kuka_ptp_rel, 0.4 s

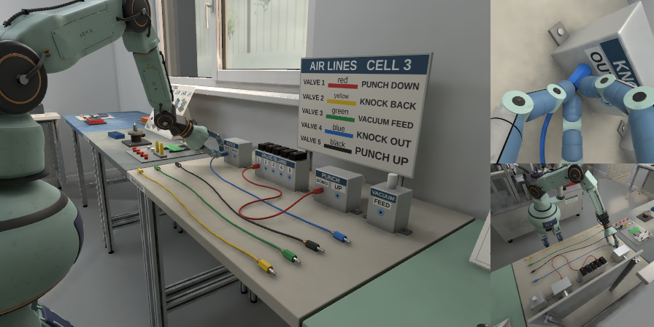R joints -37 54 92 61 -37 28, 596 334 50, 79 0 -61, 29 -89 37, 4, tips 0 -6 147, 13 8 146, -7 4 146. Torso joints 274. Base. Camera -2 -705 349, 55 79 -28, 82 -57 0

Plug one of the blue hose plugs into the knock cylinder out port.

PTP_REL {A1 -0.11, A2 -0.20, A3 0.33, A4 -0.06, A5 -0.15, A6 0.18}
GRIP(24.4)
SET_thumb({thumb_x 0.0, thumb_y -15.9, thumb_z -2.8})
SET_index({index_x 2.9, index_y 0.9, index_z 1.0})
SET_middle({middle_x -10.1, middle_y 12.4, middle_z 3.0})
